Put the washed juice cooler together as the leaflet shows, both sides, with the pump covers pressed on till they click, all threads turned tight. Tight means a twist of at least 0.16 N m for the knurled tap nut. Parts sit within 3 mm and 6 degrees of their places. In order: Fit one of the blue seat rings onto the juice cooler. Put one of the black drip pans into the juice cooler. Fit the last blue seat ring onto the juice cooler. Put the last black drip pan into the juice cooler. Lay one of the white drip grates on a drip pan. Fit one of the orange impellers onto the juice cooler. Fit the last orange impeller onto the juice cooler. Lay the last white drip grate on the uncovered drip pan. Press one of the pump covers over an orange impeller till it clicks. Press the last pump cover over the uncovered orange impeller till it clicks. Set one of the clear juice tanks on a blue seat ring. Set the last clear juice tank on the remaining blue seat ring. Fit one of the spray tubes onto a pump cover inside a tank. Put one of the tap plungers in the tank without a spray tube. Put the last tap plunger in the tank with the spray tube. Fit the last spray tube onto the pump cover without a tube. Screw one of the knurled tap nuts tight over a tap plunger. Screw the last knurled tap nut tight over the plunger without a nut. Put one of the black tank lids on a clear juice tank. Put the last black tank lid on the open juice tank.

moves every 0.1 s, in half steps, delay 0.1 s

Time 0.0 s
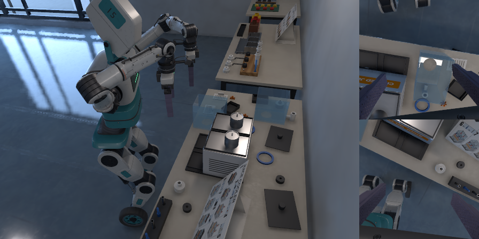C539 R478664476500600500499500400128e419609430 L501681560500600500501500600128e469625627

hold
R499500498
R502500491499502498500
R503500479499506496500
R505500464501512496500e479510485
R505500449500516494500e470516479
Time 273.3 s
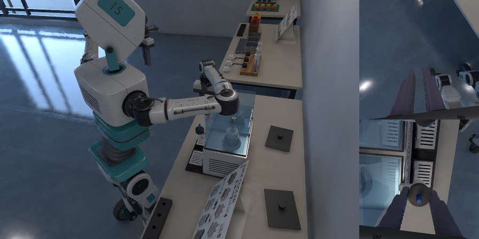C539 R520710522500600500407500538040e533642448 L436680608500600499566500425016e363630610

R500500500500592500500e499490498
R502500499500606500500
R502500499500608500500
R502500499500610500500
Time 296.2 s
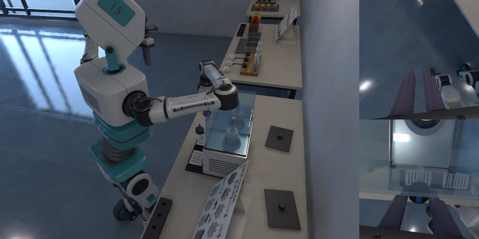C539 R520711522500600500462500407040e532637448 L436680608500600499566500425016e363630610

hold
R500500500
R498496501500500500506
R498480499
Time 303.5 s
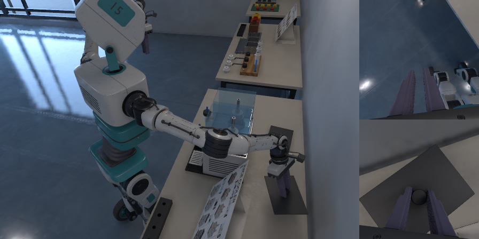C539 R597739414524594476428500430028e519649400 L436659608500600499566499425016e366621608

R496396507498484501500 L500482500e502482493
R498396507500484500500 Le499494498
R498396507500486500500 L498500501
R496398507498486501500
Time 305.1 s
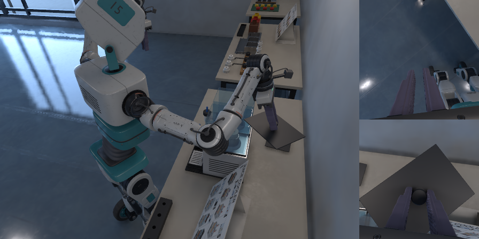C539 R577665439533594488467500405028e515640395 L436655608500600499566500425016e366616607

R432506580501484502500e510490516
R438506577501486502500e510484516
R451506558502490501500
R467508540503492503500
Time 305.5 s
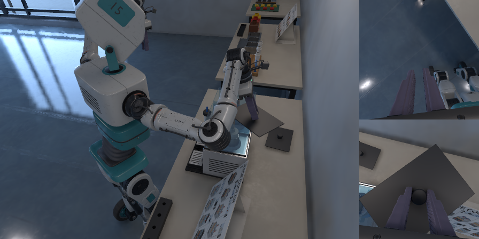C539 R563666456534594491478499403028e516637398 L436655608500600499566500425016e367616607

R483508521
hold
R499500502500500500500
L500500500
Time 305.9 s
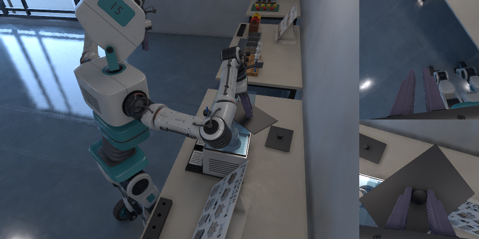C539 R560667459533594493480500402028e517636399 L436655608500600499566500425016e367616607

hold
B500500494
B502500484
B503500473
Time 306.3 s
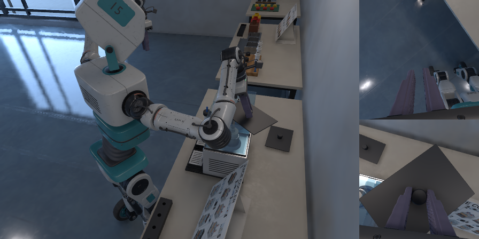C539 R559667458533594492479500402028e517636399 L438655607500600499565499424016e367616607

R501500498 L504500499 B504500462
B505500452
R499500496 B507500444
B507499437
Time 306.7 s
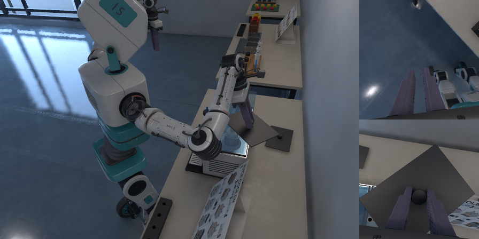C539 R556667439532594488466500406028e508636388 L455655603500600499554500416016e383616612

B508499431
B508499427
L502500499 B508500424
B508500424
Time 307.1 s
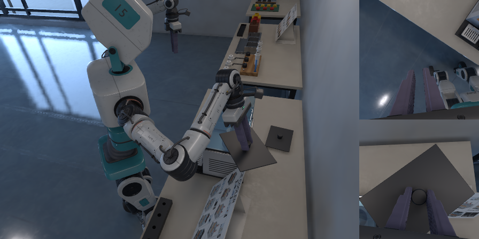C539 R547667409529594482447500415028e489636370 L484655592500600499535500406016e414616615

B509499425
B509499428
B508500432
L498500501 B506500438
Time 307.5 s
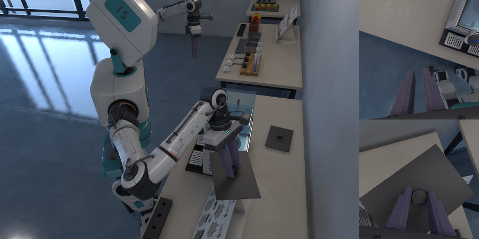C539 R530667381524594476429500430028e464636356 L510655573499600500513500401016e448616612

B506499445
B505499454
L500500500 B504500464
R501498502 L499500502 B503500474
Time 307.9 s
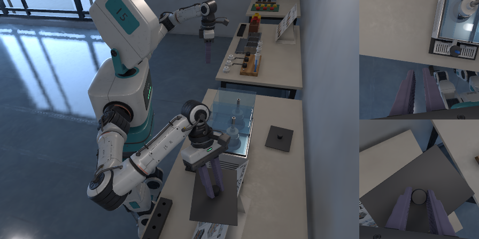C539 R514667364520594472419500442028e443636350 L525655557499600500496500400016e472616604

B502500485
R502498501 L499500502 B502500492
R502500501 B508500485
R500500500 B517500468
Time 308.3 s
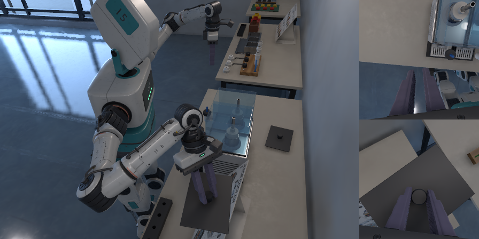C539 R509667360518594471416500446028e437636349 L529655552500600500492500400016e479616601

L505500497 B525499452
B530498443
R499500498 B532498441
B529499446
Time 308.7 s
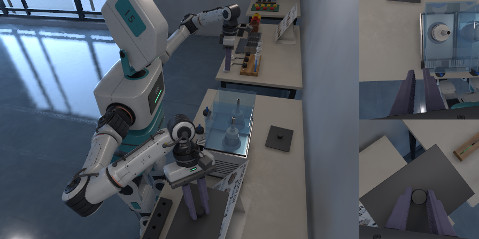C539 R501667346514594469409500459028e429636346 L549655533500600500477500403016e504616591

B521500459
B512500476
hold
R501498504 L497500505
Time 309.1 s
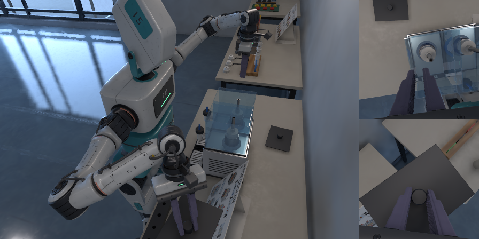C539 R493667337510594468405500469028e420636345 L562655517499600500466500406016e527616578

hold
hold
hold
hold
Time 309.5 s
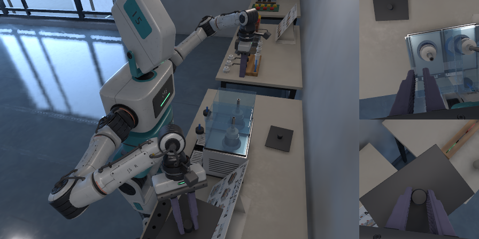C539 R494667338510594468405500469028e421636345 L561655518500600500467500406016e526616578

R498498501
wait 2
R500500500
R500508500e500508500 L500508500e500508500
R500524500e500524500 L500524500e500524500
